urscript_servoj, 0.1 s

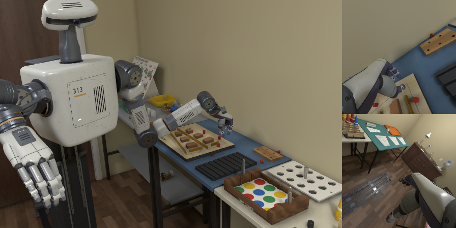R joints 35 80 -6 126 -103 89 -143, 444 -368 369, 0 0 -100, 100 0 0, 96, tips 15 -12 123, 21 106 124, 4 106 125, -13 107 122, -28 104 102. L joints -10 19 61 107 6 -81 19, 246 685 73, 0 3 -100, -29 -96 -3, 10, tips 15 -29 124, 15 -65 126, 7 -43 74, -10 -40 66, -21 -39 59. Torso joints 728. Base. Camera 1075 -665 751, -62 71 -34, 76 65 -5
servoj([0.6120, 1.3996, -0.1123, 2.2060, -1.7950, 1.5559, -2.4989]) # right
rq_move(0) # right
set_thumb([0.015, -0.012, 0.123]) # right
set_index([0.021, 0.106, 0.124]) # right
set_middle([0.004, 0.106, 0.125]) # right
set_ring([-0.013, 0.107, 0.122]) # right
set_little([-0.028, 0.104, 0.102]) # right
servoj([-0.1715, 0.3234, 1.0622, 1.8736, 0.1026, -1.4138, 0.3346]) # left
rq_move(229) # left
set_thumb([0.015, -0.029, 0.124]) # left
set_index([0.015, -0.065, 0.126]) # left
set_middle([0.007, -0.043, 0.074]) # left
set_ring([-0.010, -0.040, 0.066]) # left
set_little([-0.021, -0.039, 0.059]) # left
set_torso([0.728])
set_base([0.000, 0.000, 0.0000])

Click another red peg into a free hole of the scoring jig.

servoj([0.6100, 1.4007, -0.1107, 2.2064, -1.7944, 1.5543, -2.4985]) # right
servoj([-0.1136, 0.3686, 0.9523, 1.8205, 0.1509, -1.3929, 0.2761]) # left
rq_move(230) # left
set_index([0.015, -0.065, 0.125]) # left
set_base([0.000, 0.000, -0.0003])
